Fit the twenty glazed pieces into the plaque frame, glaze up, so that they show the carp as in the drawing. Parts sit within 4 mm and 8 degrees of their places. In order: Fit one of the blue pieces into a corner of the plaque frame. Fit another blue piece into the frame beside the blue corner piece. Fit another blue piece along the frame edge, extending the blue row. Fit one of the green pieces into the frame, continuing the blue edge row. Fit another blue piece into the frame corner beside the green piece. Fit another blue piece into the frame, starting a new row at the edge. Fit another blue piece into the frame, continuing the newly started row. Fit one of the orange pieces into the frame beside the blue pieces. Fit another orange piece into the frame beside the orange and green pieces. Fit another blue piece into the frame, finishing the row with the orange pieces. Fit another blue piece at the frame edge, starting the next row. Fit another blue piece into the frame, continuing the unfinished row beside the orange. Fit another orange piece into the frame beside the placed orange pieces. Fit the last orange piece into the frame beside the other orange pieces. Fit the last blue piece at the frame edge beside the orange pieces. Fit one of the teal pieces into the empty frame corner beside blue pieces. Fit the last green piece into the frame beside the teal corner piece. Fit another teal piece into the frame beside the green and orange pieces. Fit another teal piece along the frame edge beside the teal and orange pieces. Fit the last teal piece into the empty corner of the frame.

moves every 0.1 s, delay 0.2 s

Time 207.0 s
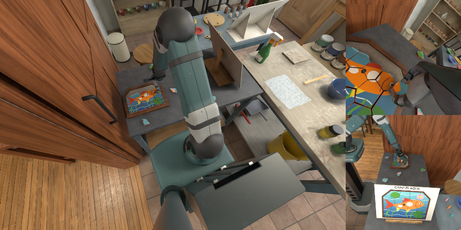C564 R471691392501597475472525593022t515521624i515572626m507544565e501558337

hold
R500503500501499500500
R500506500501498500500
R500507500
R500507500
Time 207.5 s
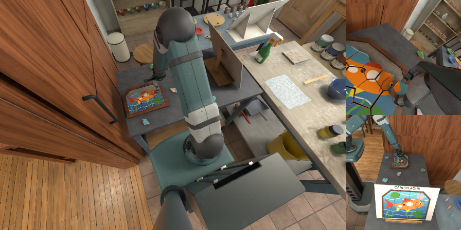C564 R471692392502597475471524593022t515521624i515572626m507544565e501558338

R500506500
R500505500
R500504500
R500503499
hold
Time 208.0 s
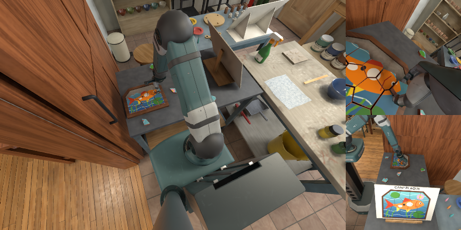C564 R471695392502597475470524592022t515521624i515572626m507544565e500561339

hold
hold
Rt500503499i500496499
Rt500501500i500499500
Rt500498500i500502500
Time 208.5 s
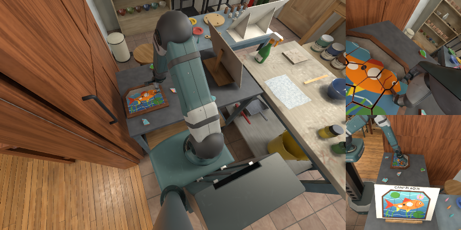C564 R471696392502597475470524592022t515521624i515572626m507544565e500561340

Rt500496500i500504500
Rt500493500i500508500m500500502
Rt500495500m500499505
Rt500498500m500500506
Rm500500506
